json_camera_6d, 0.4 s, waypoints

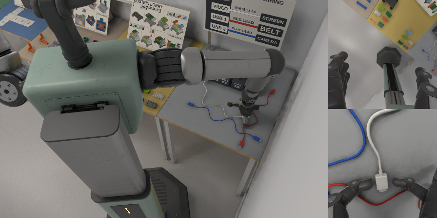R 433 42 1429, 16 46 87, 16 -88 44, 32, tips 0 -26 129, 23 101 131, 0 24 131, -23 96 135. L -436 -467 1060, 9 58 81, 99 -10 -4, 126, tips 0 76 145, 23 -74 147, 0 -74 147, -23 -74 147. Base. Camera 1938, -10 -57 -81
{"right": {"position": [0.433, 0.042, 1.429], "rotation": [-0.974, -0.073, 0.214, 0.163, -0.883, 0.441], "gripper": 0.032, "thumb": [0.000, -0.026, 0.129], "index": [0.023, 0.101, 0.131], "middle": [0.000, 0.024, 0.131], "ring": [-0.023, 0.096, 0.135]}, "left": {"position": [-0.436, -0.467, 1.060], "rotation": [-0.059, -0.811, 0.583, 0.994, -0.103, -0.043], "gripper": 0.126, "thumb": [0.000, 0.076, 0.145], "index": [0.023, -0.074, 0.147], "middle": [0.000, -0.074, 0.147], "ring": [-0.023, -0.074, 0.147]}, "base": [0.000, 0.000, 0.000]}

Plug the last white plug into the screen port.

{"right": {"position": [0.428, 0.043, 1.430], "rotation": [-0.984, -0.015, 0.178, 0.102, -0.865, 0.491], "gripper": 0.031, "thumb": [0.000, -0.025, 0.129], "index": [0.023, 0.103, 0.128], "middle": [0.000, 0.024, 0.131], "ring": [-0.023, 0.102, 0.129]}, "left": {"position": [-0.436, -0.467, 1.060], "rotation": [-0.058, -0.811, 0.582, 0.994, -0.103, -0.044], "gripper": 0.126, "thumb": [0.000, 0.076, 0.145], "index": [0.023, -0.074, 0.147], "middle": [0.000, -0.074, 0.147], "ring": [-0.023, -0.074, 0.147]}, "base": [0.000, 0.000, 0.000]}
